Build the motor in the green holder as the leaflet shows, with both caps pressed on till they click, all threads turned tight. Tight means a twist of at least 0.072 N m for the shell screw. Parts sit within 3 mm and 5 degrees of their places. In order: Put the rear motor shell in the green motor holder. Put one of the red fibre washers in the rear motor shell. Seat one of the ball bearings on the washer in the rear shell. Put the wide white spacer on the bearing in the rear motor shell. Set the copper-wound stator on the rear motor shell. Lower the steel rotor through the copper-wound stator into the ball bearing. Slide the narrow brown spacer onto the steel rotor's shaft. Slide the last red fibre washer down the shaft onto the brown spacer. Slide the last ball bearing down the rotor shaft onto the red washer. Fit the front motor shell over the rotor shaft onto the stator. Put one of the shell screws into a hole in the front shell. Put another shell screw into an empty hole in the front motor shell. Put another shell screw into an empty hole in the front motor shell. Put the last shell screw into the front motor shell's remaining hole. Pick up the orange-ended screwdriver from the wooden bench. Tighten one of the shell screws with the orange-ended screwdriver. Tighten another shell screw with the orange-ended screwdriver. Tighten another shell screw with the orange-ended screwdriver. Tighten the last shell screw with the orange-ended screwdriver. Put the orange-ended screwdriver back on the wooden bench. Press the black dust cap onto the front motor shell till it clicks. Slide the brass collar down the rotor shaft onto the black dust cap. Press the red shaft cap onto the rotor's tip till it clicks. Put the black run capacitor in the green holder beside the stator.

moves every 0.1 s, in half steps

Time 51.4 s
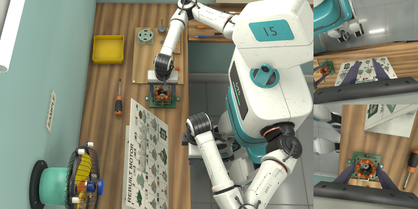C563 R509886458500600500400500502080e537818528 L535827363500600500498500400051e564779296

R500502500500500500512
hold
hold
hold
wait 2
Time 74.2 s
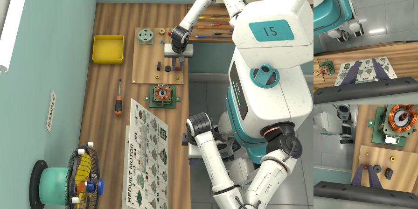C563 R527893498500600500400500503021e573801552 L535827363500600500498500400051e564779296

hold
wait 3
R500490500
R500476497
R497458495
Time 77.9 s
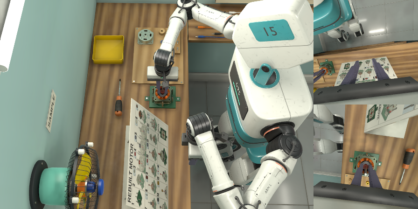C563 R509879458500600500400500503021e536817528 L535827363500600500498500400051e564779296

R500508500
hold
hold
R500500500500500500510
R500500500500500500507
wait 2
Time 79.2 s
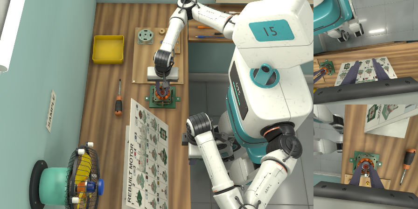C563 R509878458500600500400500503028e536817528 L535827363500600500498500400051e564779296

R500456500
R502440501e492470501
R499436510
R500444521500500500506
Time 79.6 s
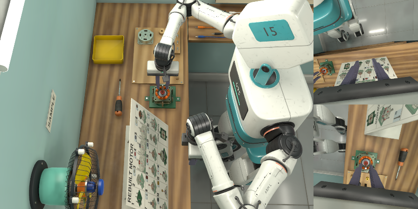C563 R509867459500600500400500503028e535811528 L535827362500600500498500400051e564779296

R501464548
R501486575
R501508594
R502520599
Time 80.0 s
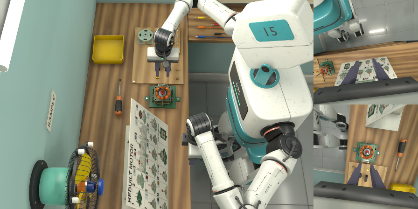C563 R509863474500600500400500503034e545807538 L535827363500600500498500400051e564779296

R500530601
R500532601
R500534601
R500534601
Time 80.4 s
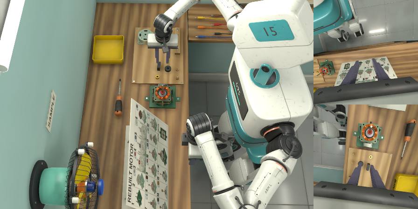C563 R509870496500600500400500502034e563803548 L535827363500600500498500400051e564779296

R500532601
R500532601
R500532601
R503532600
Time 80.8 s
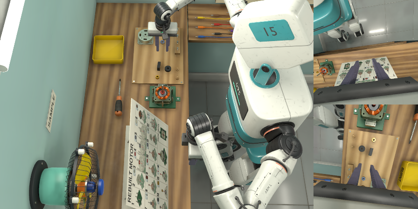C563 R509877518500600500400500502034e575798552 L535827363500600500498500400051e564779296

R503532598
R499530589
R499522568
R500514543
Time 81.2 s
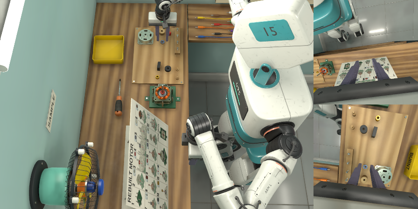C563 R509883535500600499400500503034e580796553 L535827363500600500498500400051e564779296

R501506520
hold
hold
R498500499
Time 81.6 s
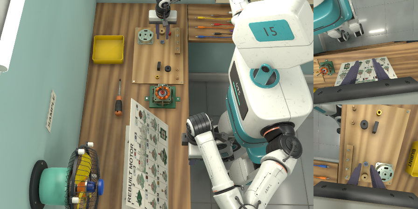C563 R509884539500600500400500503034e580795553 L535827362500600500498500400051e564779296

hold
hold
hold
R500512500
R500524500
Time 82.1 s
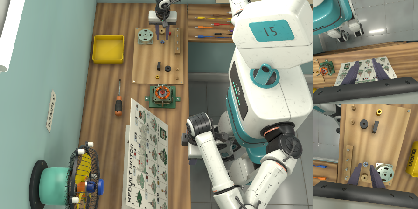C563 R509886539500600500400500502034e580796553 L535827362500600500498500400051e564779296

R500536500
R500542500
R500536500
R500522500
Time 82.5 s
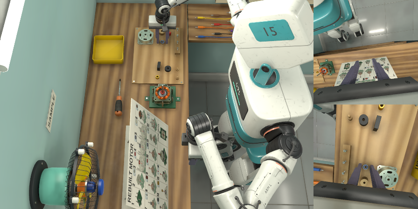C563 R509893539500600500400500502034e578798553 L535827363500600500498500400051e564779296

R500510500
hold
hold
R500500500500500500477
hold
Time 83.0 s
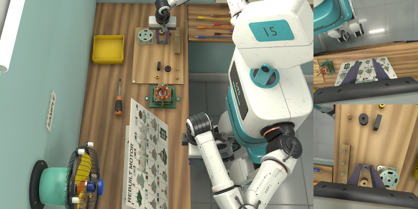C563 R509894539500600500400500502030e577798553 L535827363500600500498500400051e564779296

hold
hold
hold
hold
R500490500
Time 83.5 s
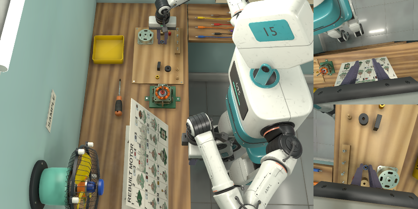C563 R509894539500600500400500502021e577798553 L535827363500600500498500400051e564779296

R501478498
R499462492
R500450479
R499450455
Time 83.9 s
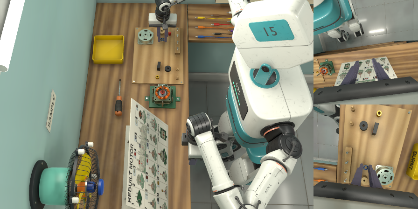C563 R509885536500600500400500503021e579796553 L535827363500600500498500400051e564779296

R500458429
R499464412
R497466405
R499468404
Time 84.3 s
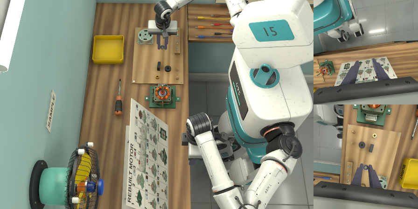C563 R509877517500600500400500503021e575798552 L535827362500600500498500400051e564779296

R500468402
R500468402e444518486
R499468404e439516479
R499466404e434522472
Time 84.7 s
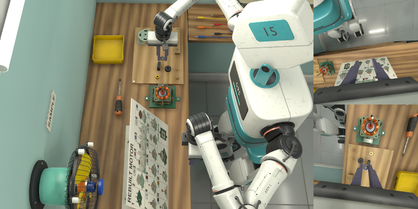C563 R509870495500600501400500503021e564802549 L535827362500600500498500400051e564779296

R500468402e430522468
R500470402
R499468404
R500472405
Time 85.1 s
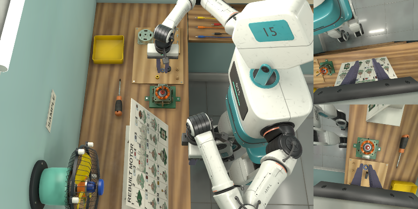C563 R509863474500600500400500503021e547807540 L535827363500600500498500400051e564779296

R499476412
R499484433
R500492457
R500498482
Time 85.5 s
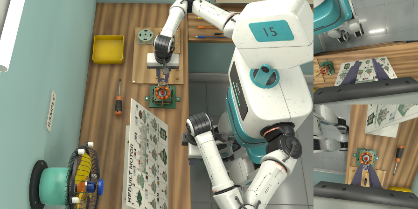C563 R509860461500600500400500503021e536809530 L535827362500600500498500400051e564779296

R500500494
hold
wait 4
R499504492
R499508483
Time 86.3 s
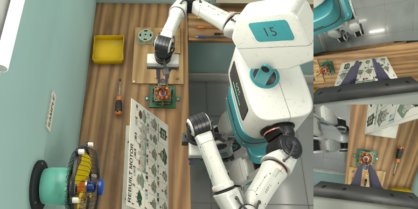C563 R509860460500600500400500503021e535809529 L535827363500600500498500400051e564779296

R499516483
R501522490
R501522496
R501520498
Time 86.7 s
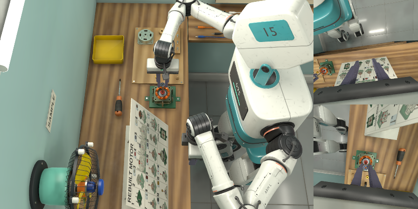C563 R509864458500600500400500503021e534811527 L535827363500600500498500400051e564779296

R500522500
R500532500
R502534501
R502530501
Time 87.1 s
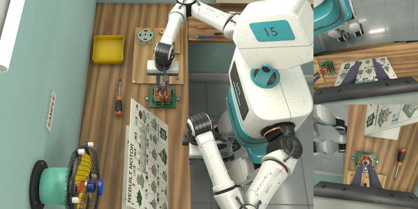C563 R509867458499600500400499503021e534812527 L535826362500600500498500400051e564779296

hold
hold
R502516501
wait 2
R502510501
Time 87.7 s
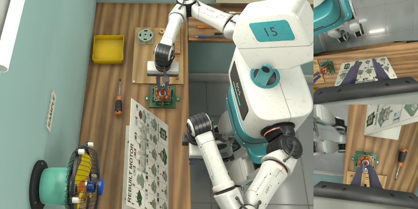C563 R509868458499600500400499502021e534813527 L535827362500600500498500400051e564779296

R502506501
R502502501
R502500501
hold
hold
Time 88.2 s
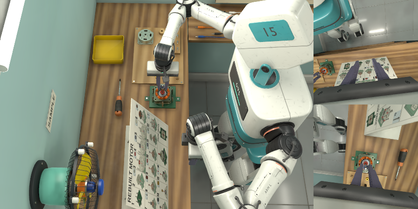C563 R509868458500600500400500502021e534813528 L535826362500600500498500400051e564779296

hold
R502498501500500500510
R502498501500500500507
hold
hold
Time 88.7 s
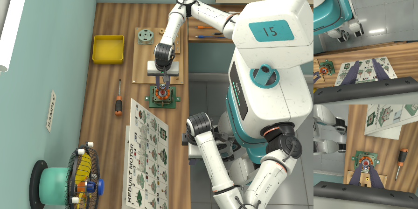C563 R509868458500600500400500502028e535812528 L535826363500600500498500400051e564779296

hold
hold
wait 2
R498496499
R499492502
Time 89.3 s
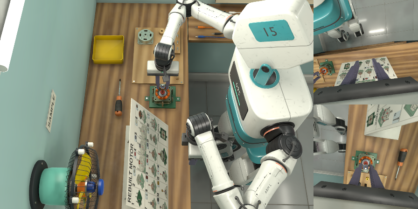C563 R509867458500600500400500502028e534812528 L535827363500600500498500400051e564779296

R499490502
R500490500
hold
hold
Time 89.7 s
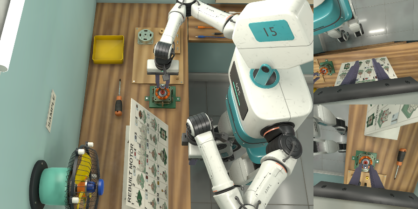C563 R509866458500600500400500502028e534812528 L535827362500600500498500400051e564779296

R500500500500498500485
hold
hold
hold
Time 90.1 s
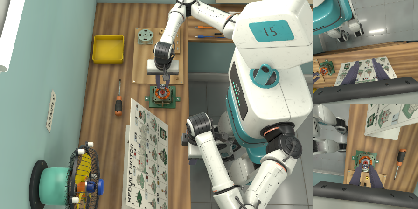C563 R509866458500600500400500502016e534812528 L535827363500600500498500400051e564779296

hold
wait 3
R500504500
R500508500
R500514500
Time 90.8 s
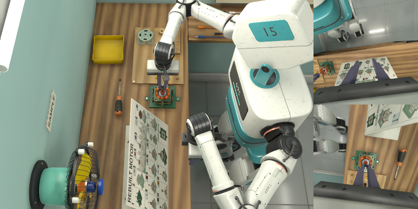C563 R509867458500600500400500502013e534812528 L535827363500600500498500400051e564779296

R500518500
R502526501
R502534501
R502536501
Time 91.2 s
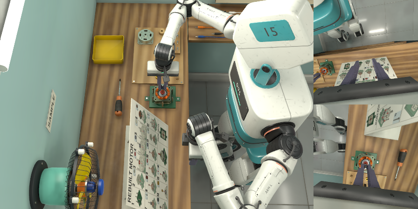C563 R509869458499600500400499502013e535813528 L535827362500600500498500400051e564779296

R502536501
R502536501
R502536501
R500536503501500498500
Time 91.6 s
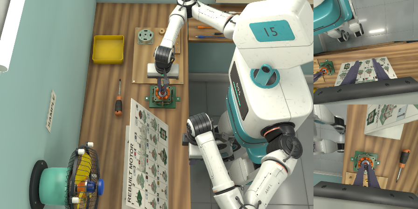C563 R509873458499600500400499502013e535815528 L535827362500600500498500400051e564779296

R500538503
R502538501
R502536501
R502532501
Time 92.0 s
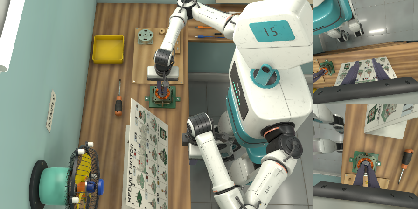C563 R509877458499600500400499502013e536816528 L535826362500600500498500400051e564779296

R502532501
hold
hold
R502522501
R502508501
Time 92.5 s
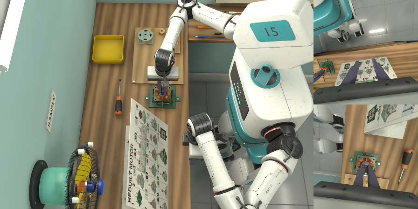C563 R509877458499600500400499502013e536816528 L535827362500600500498500400051e564779296

R502482501
R500454503
R499434504
R498434511500500500540
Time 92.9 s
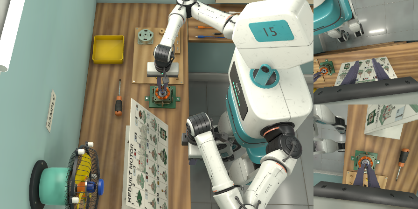C563 R509869458500600500400500502013e535813528 L535826362500600500498500400051e564779296

R491452535500500500540
R485472561500500500540
R481490584500500500540
R477502597500500500540
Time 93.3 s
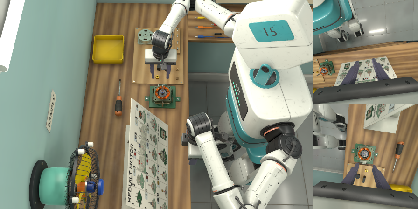C563 R506861470500600500400500502061e541809535 L535826363500600500498500400051e564779296

R476516601500500500528
R478524599
R476526598
R476528598
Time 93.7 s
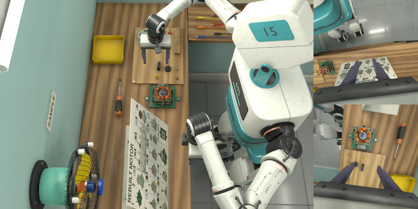C563 R501866492500600500400500502089e554806544 L535826363500600500498500400051e564779296

R476530601
R476530601
R476528598
R476528598
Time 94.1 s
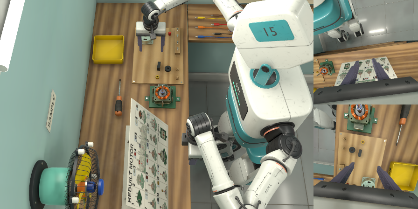C563 R495872514500600500400500502089e562804548 L535826363500600500498500400051e564779296

R476528598
R478530599
R477528597
R478526587e487500497
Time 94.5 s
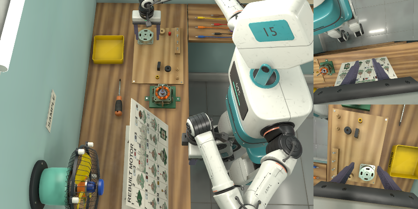C563 R491877533500600500400500502089e564804549 L535826363500600500498500400051e564779296

R484518565
R489510541
R494506519
hold
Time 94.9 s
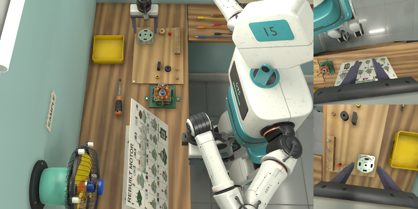C563 R488881546500600500400500502089e562805548 L535827363500600500498500400051e564779296

hold
hold
hold
hold
hold
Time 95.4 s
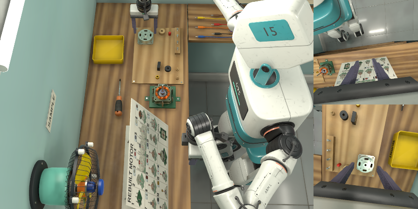C563 R487881546500600500400500502089e562805548 L535827363500600500498500400051e564779296

R502510501
R502522501
R500534500
R500540500
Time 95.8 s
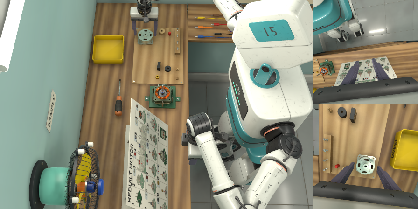C563 R488887546500600500400500502089e562806548 L535827363500600500498500400051e564779296

R500536500
R500526500
R500514500
hold
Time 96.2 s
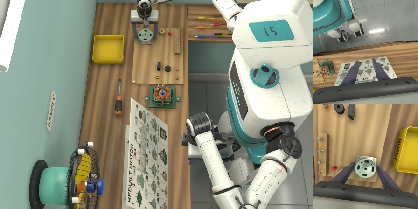C563 R488891546500600500400500502089e561807547 L535827363500600500498500400051e564779296

hold
hold
R500500500501500498474
hold
R500500500
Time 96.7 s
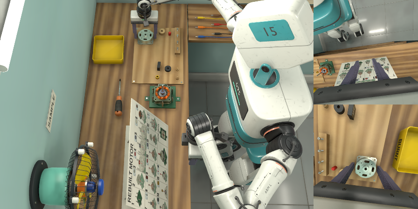C563 R488891546500600501400500502077e561807547 L535827362500600500498500400051e564779296

hold
hold
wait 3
R500488500
R500476500
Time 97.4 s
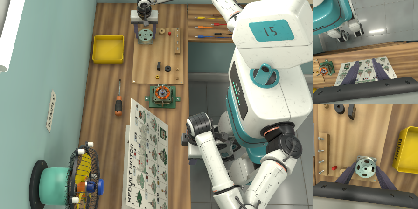C563 R488891546500600501400500502074e561807547 L535827363500600500498500400051e564779296

R501458496
R503444487
R507444467
R514452441
